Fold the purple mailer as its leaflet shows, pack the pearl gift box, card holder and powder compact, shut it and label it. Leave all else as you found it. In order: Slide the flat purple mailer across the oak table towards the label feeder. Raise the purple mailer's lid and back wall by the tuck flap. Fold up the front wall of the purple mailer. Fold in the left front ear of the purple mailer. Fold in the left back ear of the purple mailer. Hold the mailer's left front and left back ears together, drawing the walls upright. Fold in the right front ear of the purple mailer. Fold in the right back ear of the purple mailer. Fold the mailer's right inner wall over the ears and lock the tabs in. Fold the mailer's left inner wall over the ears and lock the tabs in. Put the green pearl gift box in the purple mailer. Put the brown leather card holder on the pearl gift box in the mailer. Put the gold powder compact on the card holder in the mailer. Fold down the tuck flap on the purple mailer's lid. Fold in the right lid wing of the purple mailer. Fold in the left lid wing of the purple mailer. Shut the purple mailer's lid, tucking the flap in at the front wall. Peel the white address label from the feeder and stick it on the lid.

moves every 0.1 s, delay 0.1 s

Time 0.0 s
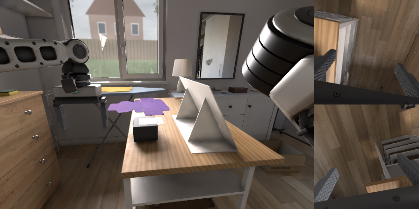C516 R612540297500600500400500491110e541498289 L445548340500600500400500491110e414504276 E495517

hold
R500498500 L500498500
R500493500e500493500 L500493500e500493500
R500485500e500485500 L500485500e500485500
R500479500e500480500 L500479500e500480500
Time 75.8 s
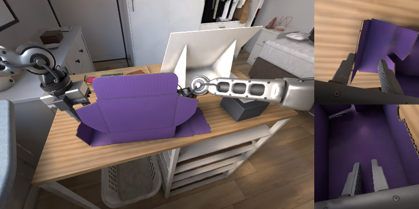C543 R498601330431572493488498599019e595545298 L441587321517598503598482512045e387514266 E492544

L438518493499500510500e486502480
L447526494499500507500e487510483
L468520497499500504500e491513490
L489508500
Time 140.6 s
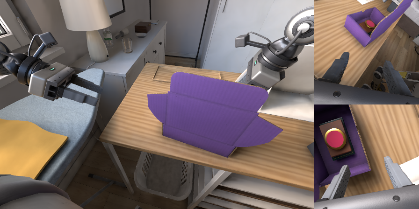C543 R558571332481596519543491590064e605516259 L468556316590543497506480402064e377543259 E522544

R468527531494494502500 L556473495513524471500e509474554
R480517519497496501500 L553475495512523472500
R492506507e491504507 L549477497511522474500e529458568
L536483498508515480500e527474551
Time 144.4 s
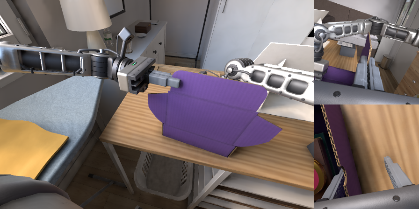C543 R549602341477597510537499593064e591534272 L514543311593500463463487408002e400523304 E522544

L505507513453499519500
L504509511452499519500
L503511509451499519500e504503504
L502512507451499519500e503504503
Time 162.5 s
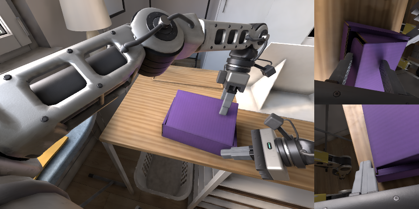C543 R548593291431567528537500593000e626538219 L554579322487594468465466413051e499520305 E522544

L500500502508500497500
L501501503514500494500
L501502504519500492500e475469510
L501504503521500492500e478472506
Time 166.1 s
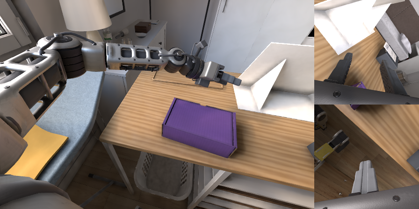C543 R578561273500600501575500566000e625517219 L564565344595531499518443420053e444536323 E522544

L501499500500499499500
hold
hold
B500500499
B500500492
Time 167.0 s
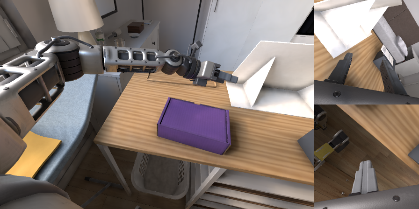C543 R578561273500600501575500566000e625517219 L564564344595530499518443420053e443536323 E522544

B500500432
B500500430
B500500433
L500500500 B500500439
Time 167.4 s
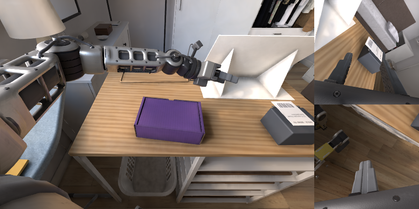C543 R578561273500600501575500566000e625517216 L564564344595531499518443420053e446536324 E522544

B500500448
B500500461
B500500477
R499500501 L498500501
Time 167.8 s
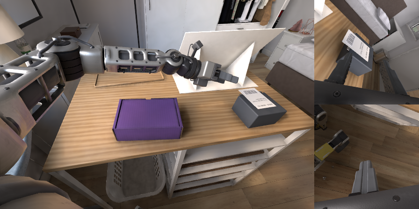C543 R578561273500600501575500566000e625517219 L564564344595531499518443420053e444536323 E522544

hold
hold
hold
L515520513
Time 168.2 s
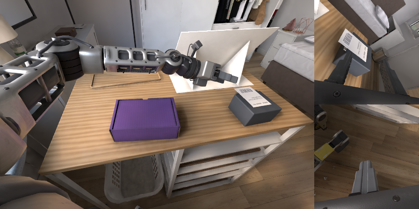C543 R578561273500600501575500566000e625517219 L564564344595531499518443420053e443536323 E522544

L531538525
L541543524
L543534517
L537523509
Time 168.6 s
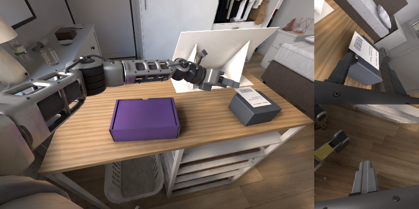C543 R578561273500600500575500566000e625517219 L575577351595531499518443420053e458548320 E522544

L528512503
L515501499
L506493496
L501490497
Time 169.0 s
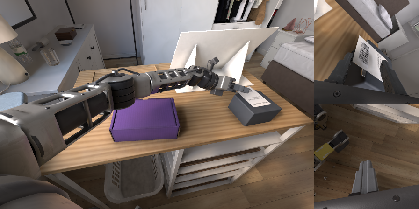C543 R578561273500600501575500566000e625517219 L587582353595531499518443420053e474552316 E522544

L501490497
L501491496
L501492495
hold
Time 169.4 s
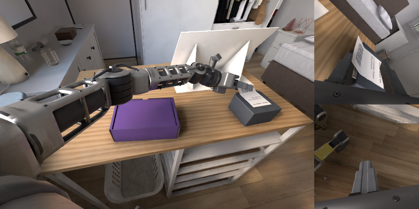C543 R578561273500600501575500566000e625517219 L587578352595531500518443420053e473550317 E522544

L500499499
hold
hold
L500500500
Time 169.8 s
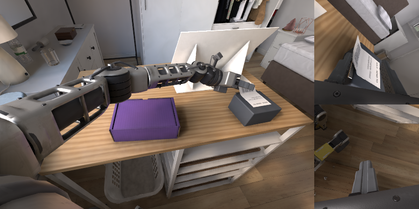C543 R578561273500600501575500566000e625517219 L587577351595531499518443420053e472549317 E522544

hold
L499502503500500500460
L498505509500500500460
L498506510500500500460
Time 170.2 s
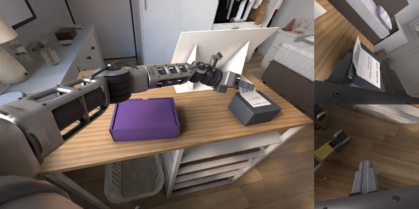C543 R578561273500600501575500566000e625517219 L587578352595531499518443420029e473550317 E522544

L499503505500500500486
L500493500
L501482497
L502475492
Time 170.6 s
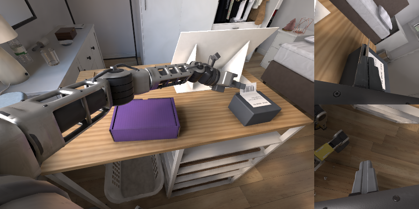C543 R578561273500600501575500566000e625517219 L587577354595531499518443420000e473548317 E522544

L503475488
L504478484
L504478482
L500475483
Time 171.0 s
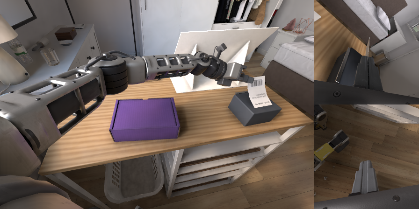C543 R578561273500600501575500566000e625517219 L588568349595531500518443420000e470542320 E522544

L492471487
L476471489
L458476490
L445484490500501500500
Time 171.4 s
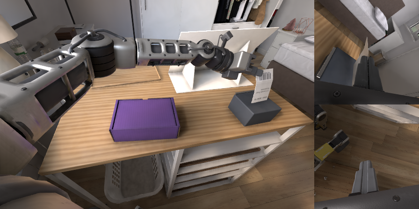C543 R578561273500600501575500566000e625517219 L581554342595531500518443420000e457528323 E522544

L440492490500502500500
L440498489500504500500
L440501489500504500500
L439502489500504500500
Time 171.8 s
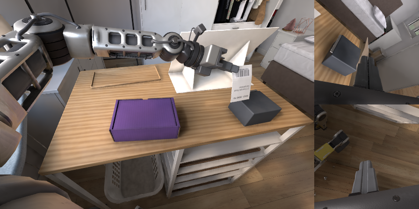C543 R578561273500600501575500566000e625517219 L556551338595530497516443420000e431526321 E522544

L439503488500504500500e444510478
L439502489500504500500
L439502489500504500500
L439503489500504500500
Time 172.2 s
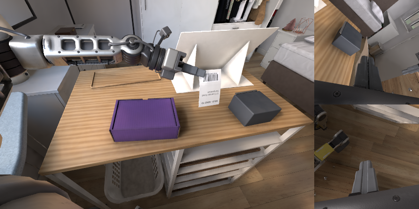C543 R578561273500600501575500566000e625517219 L529552333595530493512443419000e407531310 E522544

L439503489500504500500
L439502489500504501500
L439502489500504500500
L439502489500504500500
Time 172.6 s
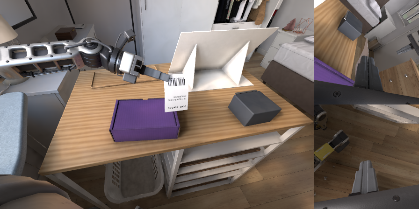C543 R578561273500600501575500566000e625517219 L506553329595531489509443419000e393532297 E522544

L439502490500504500500
L452501492
L476501496
hold
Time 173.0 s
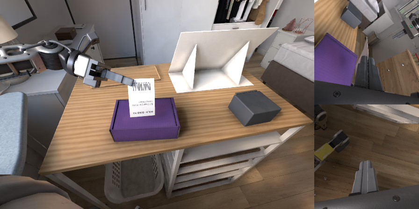C543 R578561273500600501575500566000e625517219 L482554325594531486506443418000e382530279 E522544

hold
L500500500500501500500
hold
hold
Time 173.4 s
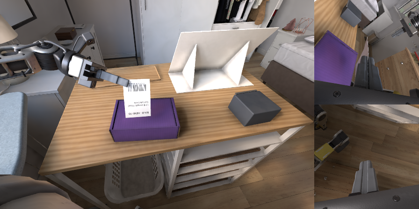C543 R578561273500600501575500566000e625517219 L480554324594531485505443418000e381530279 E522544

R476502514503492502500 L499519501
R452504528506484504500 L497536502
R442505533507481504500 L497535506
R443505532507481505500e479496549 L498524509
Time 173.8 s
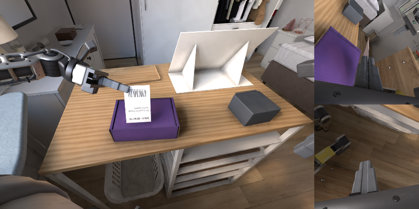C543 R565562280496600506565498576000e621516234 L480563325594530484505442418000e382531281 E522544

R444505532507480505500e475497547 L499518511
R443505532507480505500e473502545 L499516513
R442505532508481506500e470504542 L499517513
R442504532508481506500 L500517512
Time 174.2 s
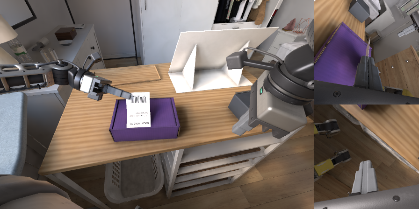C543 R540564294486598513540493591000e609515254 L479571330594530484505443418000e385533285 E522544

R443504532507481505500 L500518510
R442504532507481505500 L499518508
R442505532508480505500 L499512504
R443507530508482505500
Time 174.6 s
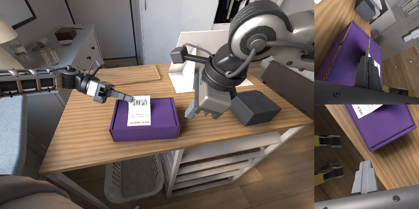C543 R518566306476596517517487598000e596518267 L479578334594530484505443418000e387535289 E522544

R446517522505489504500 L500500501
R450528512
R458532507
R468531506501500500500
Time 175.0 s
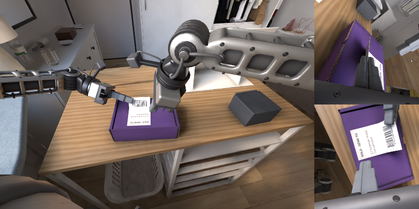C543 R492574316468593518500481598000e574525278 L479579334594531484505443418000e387535289 E522544

R483529504
R494525501
R500514500
hold
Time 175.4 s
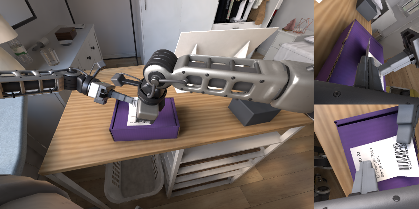C543 R485585317469593519500480598000e569530280 L479579334594531484505443418000e387535289 E522544

hold
L500501500500499499500
hold
L500500500500500499520
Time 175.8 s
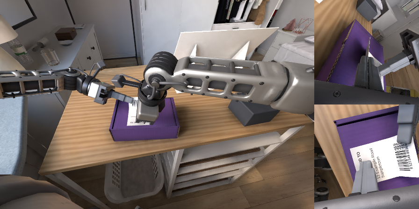C543 R485585317468593520500479598000e570530280 L479579334594531485506443418000e387535289 E522544

hold
hold
hold
L500497503
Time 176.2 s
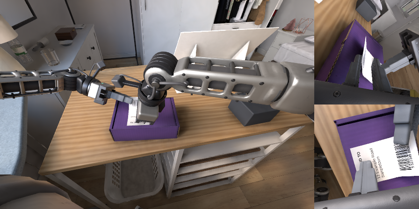C543 R485585317468593519500480598000e570530280 L479579334594530485505443418020e387535289 E522544

L499492506
L499486510
L497482514
L486478516
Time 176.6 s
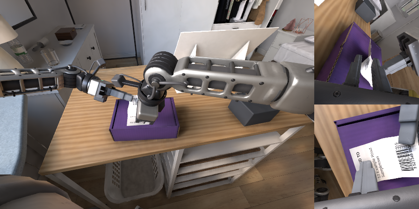C543 R485584317468593520500479598000e570530280 L479576335594530484504443418020e387535290 E522544

L472477510
L463473505
L463467501
L473472499
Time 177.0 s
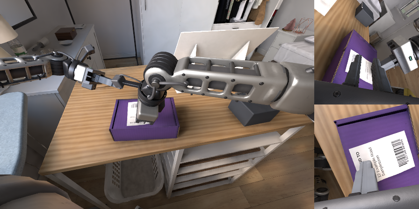C543 R485585317468593520500479598000e570530280 L467564340594530485505443418020e384531284 E522544

L488486499
hold
hold
hold
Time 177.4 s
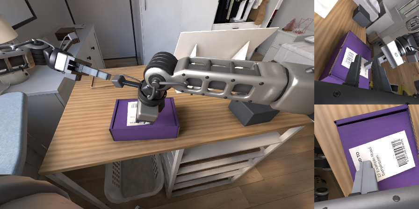C543 R485585317468593520500479598000e570530280 L462558340594530485505443418020e383531282 E522544

hold
L500501501
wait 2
R501497499
R501489502498500499500
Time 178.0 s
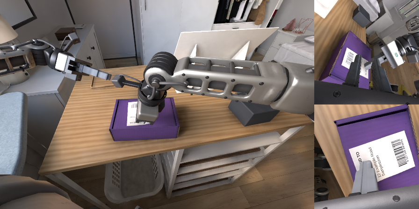C543 R485584317468593519500480598000e570530280 L462558340594530485505443418020e383531282 E522544

R499490517495499499500
R498499529492497499500
R499510521493498500500
R500513507
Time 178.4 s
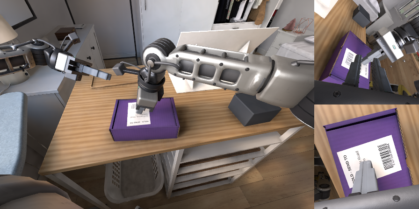C543 R485583325469594511498488599000e564530281 L462558340594530485505443418020e383531282 E522544

R501501501
R500486503500499500500
R499478514497498500500
R498476524493498499500
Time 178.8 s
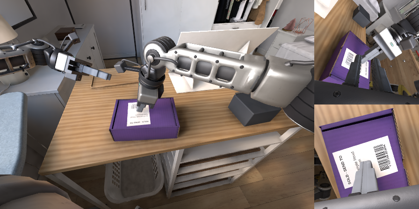C543 R485580328469595507496491600000e560529281 L462558340594530485505443418020e383531282 E522544

R498490524492498499500
R498511517494498500500
R500524510
R501527504
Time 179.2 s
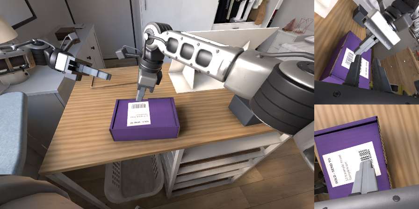C543 R484580335469595498494500600000e549529282 L462558340594530485505443418020e383531282 E522544

R501519501
hold
R500492501
R500476501
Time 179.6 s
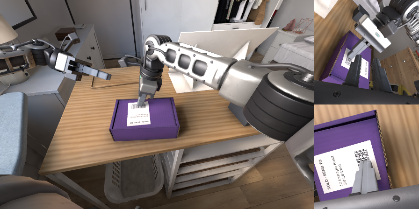C543 R484584336469595498494500600000e547533281 L462558340594530485505443418020e383531282 E522544

R500474500
R500487499
hold
hold
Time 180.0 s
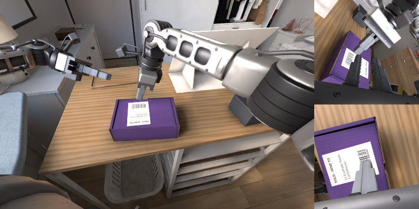C543 R484578336469595498494500600000e547529281 L462558340594530485505443418020e383531282 E522544

R522494495498506499540 L500500500500500500540
R543488490497511498540 L500500500500500500540
R553486488496513499540 L501500500500500501532
R552486487496513499531
